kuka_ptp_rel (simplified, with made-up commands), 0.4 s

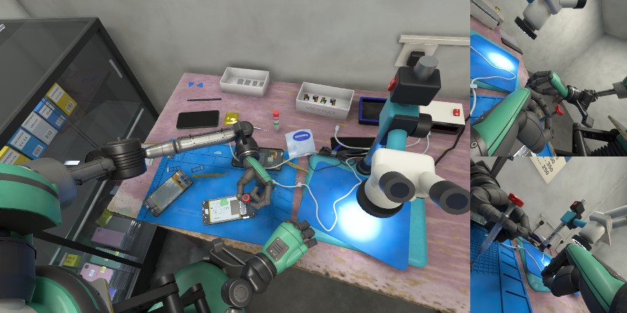R joints 24 21 -61 106 -42 -53 67, 495 46 49, 61 10 -79, 76 24 61, 0, tips 13 40 123, 21 48 125, 4 50 125, -12 51 122, -28 53 109. L joints 38 35 -38 61 127 -96 -19, 408 148 86, -81 -57 -15, -58 81 3, 0, tips 17 -38 106, 19 -54 107, 7 -45 63, -10 -43 56, -22 -41 51. Torso joints 245. Camera 362 -77 694, 13 52 -84, 88 -45 -15

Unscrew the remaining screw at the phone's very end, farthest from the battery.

R: GRIP(0.2)
L: PTP_REL {A1 -0.22, A2 0.07, A3 0.04, A4 -0.11, A5 -0.03, A6 -0.11, A7 -0.29}
